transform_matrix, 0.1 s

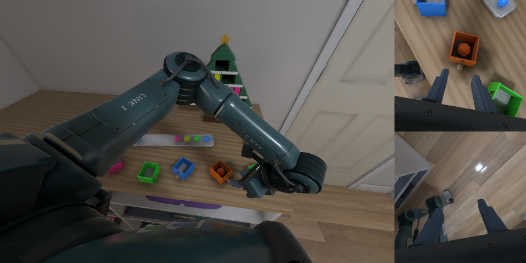R 248 -420 118, -1 0 -100, -26 -97 1, 60. L 374 20 64, 21 49 -85, 92 -40 0, 40. Base. Head 26 43. Camera 104 36 488, 66 32 -68, 44 -90 0
right matrix: 0.966 -0.258 -0.008 0.248 -0.258 -0.966 -0.004 -0.420 -0.007 0.006 -1.000 0.118; gripper: 0.060
left matrix: 0.337 0.917 0.212 0.374 0.776 -0.398 0.490 0.020 0.534 -0.001 -0.846 0.064; gripper: 0.040
base: 0.000 0.000 0.000
head: 0.452 0.750

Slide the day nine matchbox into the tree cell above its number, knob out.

right matrix: 0.966 -0.259 -0.008 0.248 -0.259 -0.966 -0.003 -0.420 -0.007 0.005 -1.000 0.118
left matrix: 0.330 0.921 0.207 0.375 0.778 -0.390 0.492 0.024 0.534 -0.001 -0.846 0.055; gripper: 0.026
